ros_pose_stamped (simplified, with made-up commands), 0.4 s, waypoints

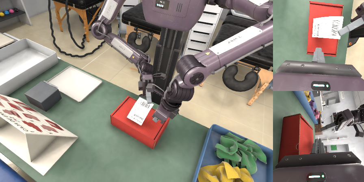R 427 53 912, 88 45 -12, 14 -2 99, 0. L 512 115 928, -3 -25 -97, -99 14 0, 0. Base. Camera 927 169 1508, -65 -24 -72, -40 91 6
right_pose: {position: {x: 0.4268, y: 0.0534, z: 0.9122}, orientation: {x: 0.415, y: 0.622, z: 0.579, w: 0.325}}
right_gripper: {position: 0.0002}
left_pose: {position: {x: 0.5124, y: 0.1150, z: 0.9279}, orientation: {x: 0.649, y: -0.749, z: 0.086, w: 0.097}}
left_gripper: {position: 0.0000}
base: {forward: 0.0000, left: 0.0000, turn_left: 0.000}

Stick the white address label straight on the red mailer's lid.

right_pose: {position: {x: 0.4273, y: 0.0514, z: 0.9118}, orientation: {x: 0.415, y: 0.622, z: 0.579, w: 0.324}}
right_gripper: {position: 0.0004}
left_pose: {position: {x: 0.5129, y: 0.1146, z: 0.9282}, orientation: {x: 0.649, y: -0.749, z: 0.085, w: 0.102}}
left_gripper: {position: 0.0002}
base: {forward: -0.0002, left: -0.0001, turn_left: 0.000}
